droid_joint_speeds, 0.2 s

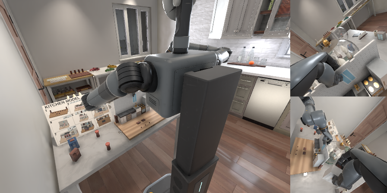R joints 28 87 -14 121 107 -66 -18, 507 -250 1246, 1 0 -100, 53 85 0, 27, tips 17 23 123, 26 70 125, 6 63 123, -14 43 56. L joints 45 41 -67 119 16 -89 86, 528 37 1075, 6 0 -100, -99 -10 -6, 0, tips 16 -39 123, 24 -55 125, 6 -54 124, -13 -42 57. Torso joints 830. Base. Camera -346 388 1524, 79 -42 -45, -49 -87 -5

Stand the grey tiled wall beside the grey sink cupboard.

[0.00, 0.00, 0.00, 0.00, 0.00, 0.00, 0.00, 0.87, 0.000, 0.000, 0.000, 0.000, 0.000, 0.000, 0.000, 0.000, 0.000, 0.000, 0.000, 0.000, 0.00, 0.00, 0.00, -0.02, 0.00, 0.02, 0.00, 1.00, 0.000, 0.000, 0.000, 0.000, 0.000, 0.000, 0.000, 0.000, 0.000, 0.000, 0.000, 0.000, 0.000, 0.000, 0.000, -0.01]
